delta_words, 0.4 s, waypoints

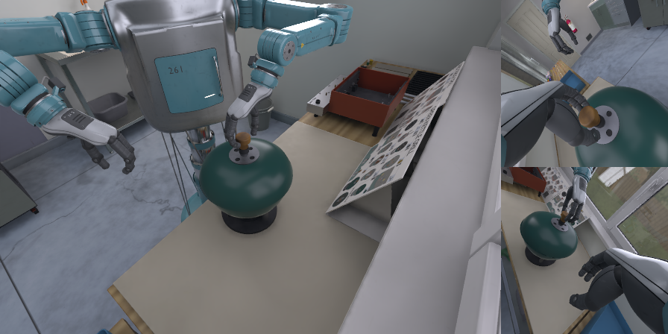R -307 350 396, 0 100 1, 99 0 -17, 39, tips 15 20 125, 24 73 125, 6 74 125. L -35 389 530, 1 100 0, 73 -1 68, 47, tips 15 -16 124, 24 -78 125, 6 -78 125. Base. Camera 1492, -4 68 73, 100 5 0

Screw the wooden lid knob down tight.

R near 1 tipnear 1 close 1t500501500i500500500m500500500 L left 4 ccw 47 close 9t500495500i500505500m500505500 B500500500
